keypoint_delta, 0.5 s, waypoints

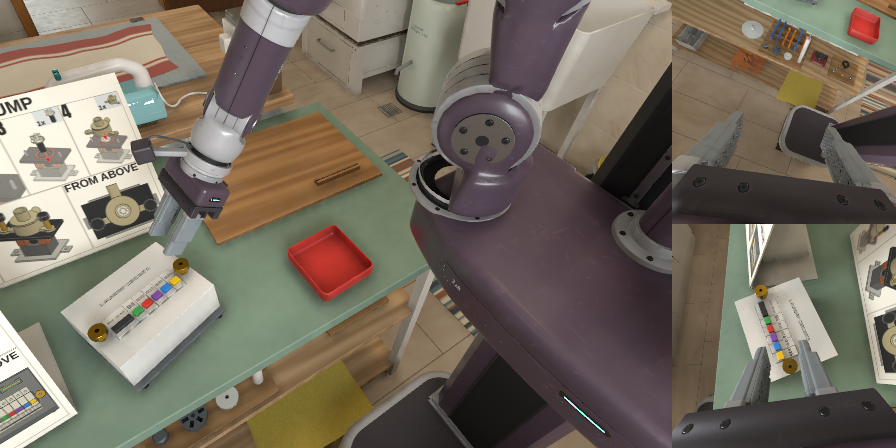R -228 513 410, -48 80 -37, -66 -5 75, 36. L 197 459 -79, -43 77 47, 68 -6 73, 94. Base. Camera 1489, 4 75 66, 100 -5 0

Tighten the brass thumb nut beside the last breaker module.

R512383500500497497499498496 L501500500500500499500500499
